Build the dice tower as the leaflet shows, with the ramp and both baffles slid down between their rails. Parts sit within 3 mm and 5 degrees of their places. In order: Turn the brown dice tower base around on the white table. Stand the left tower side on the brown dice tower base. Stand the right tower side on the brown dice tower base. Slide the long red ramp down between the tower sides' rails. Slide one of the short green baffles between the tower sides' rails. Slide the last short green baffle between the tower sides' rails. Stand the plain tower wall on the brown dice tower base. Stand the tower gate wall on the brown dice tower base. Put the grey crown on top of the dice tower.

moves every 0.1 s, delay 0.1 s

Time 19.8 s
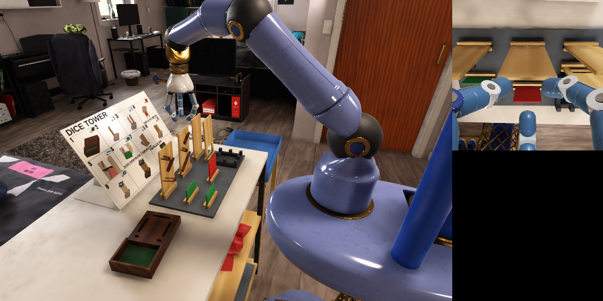C530 R465591468496600501574502567036t500473646i522513646m478513646e516512404

hold
R500501500
R500504500
R499508500501500500500
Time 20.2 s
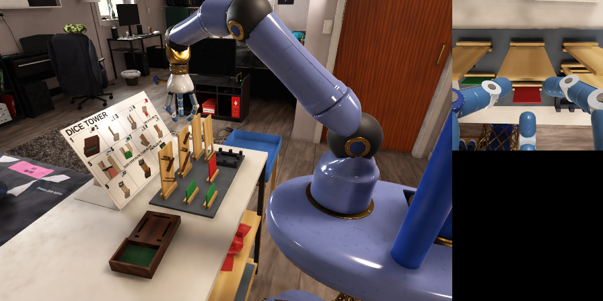C530 R465591468496600501574502567037t500474646i523513646m477513646e515513404

R499515500
R499521499
R499523500
R498522500t500502500i498499500m502499500
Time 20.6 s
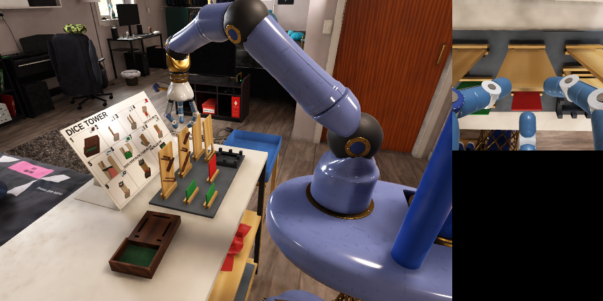C530 R464600468496600502574502567037t500474646i523513646m477513646e513515404

R499517500t500504500i496498500m504498500
R500511500t500504500
R501505500t500502499i497498499m503498499
Rt500508497i490494496m510494496
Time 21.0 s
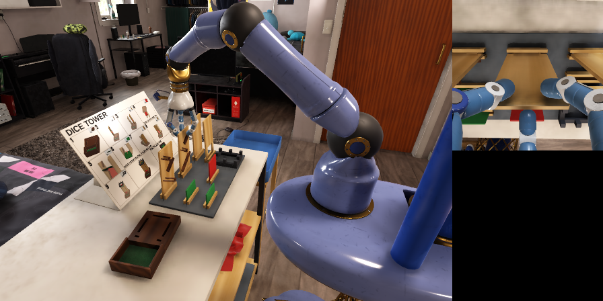C530 R464605468496600502574502567029t500478646i519511646m481511646e512517405

Rt500502499i498499499m502499499
Rt500505498i493496497m507496497
Rt500500502i501501502m499500502
Ri500500502m500500502
Rt500500502i500500502m500500502
Rt500503501i498499501m502499501
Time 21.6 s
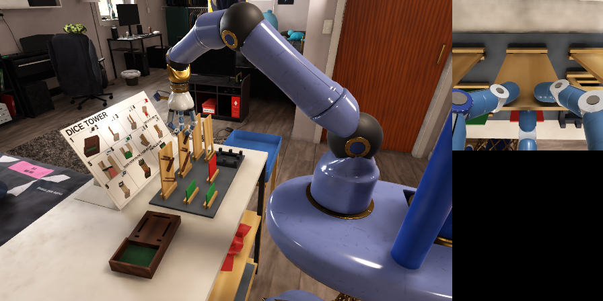C530 R464605468496600502574502567019t500482646i515508646m485508646e512517405

Rt500504500i497498500m503498500
Rt500505500i496498500m504498500
Rt500505500i496498500m504498500
Rt500505500i496498500m504498500
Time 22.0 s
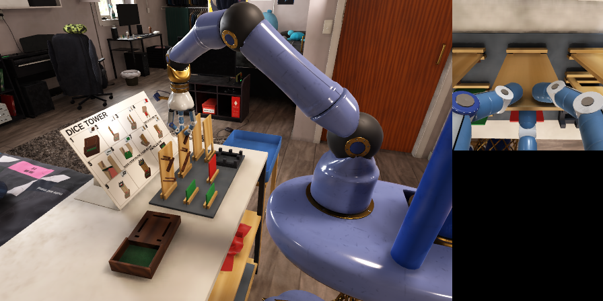C530 R464605468496600502574502567010t500487647i511506647m488507647e512517405

Rt500505500i500501500m499500500
Rt500506500i501501500
Rt500506499
Rt500504498i495497498m507496497
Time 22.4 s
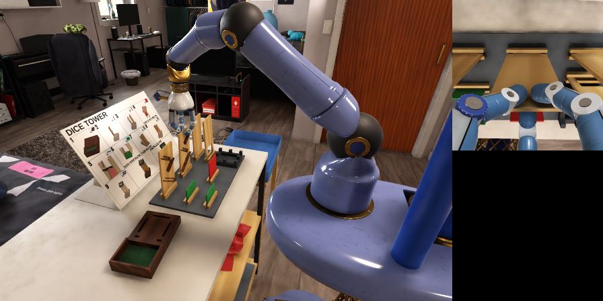C530 R464605468496600502574502567008t500492647i511507647m486508647e512517405

Rt500509494i486492493m516491492
Rt500515490i479488486m523487485
R500500500t500517489i481489486m524486483
Ri481490486
R500500500t500516490m523486484
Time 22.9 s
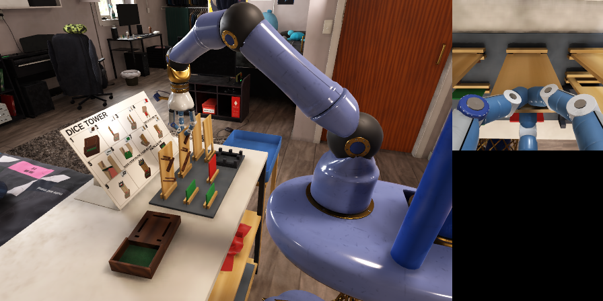C530 R464605468496600502574502567001t500494646i506503644m489507646e512517405

Ri482490487
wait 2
R500495500
R500489500
R500484500e501498496
R499482499
